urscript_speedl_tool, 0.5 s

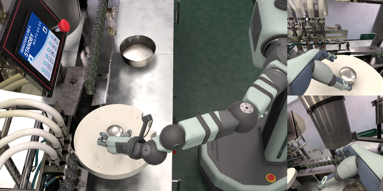R -8 988 1275, -30 36 -88, -95 2 32, 81, tips 13 -10 103, 18 89 104, 3 90 105, -11 90 102. L -112 1089 695, -12 64 76, 99 -1 17, 73, tips 13 4 105, 20 -81 107, 5 -83 105, -8 -34 55. Camera 1358, -2 79 61, 100 2 0

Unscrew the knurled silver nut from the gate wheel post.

speedl(in_tool([0.000, 0.000, 0.000, 0.00, 0.00, 0.00]), a=5) # right
rq_move(0) # right
set_thumb([0.000, 0.000, 0.000]) # right
set_index([0.000, 0.000, 0.000]) # right
set_middle([0.000, 0.000, 0.000]) # right
set_ring([0.000, 0.000, 0.000]) # right
speedl(in_tool([-0.007, 0.001, 0.037, 0.01, 0.00, -0.01]), a=5) # left
rq_move(45) # left
set_thumb([0.000, -0.006, 0.000]) # left
set_index([0.000, 0.011, 0.001]) # left
set_middle([0.000, 0.009, 0.000]) # left
set_ring([0.000, 0.000, 0.000]) # left
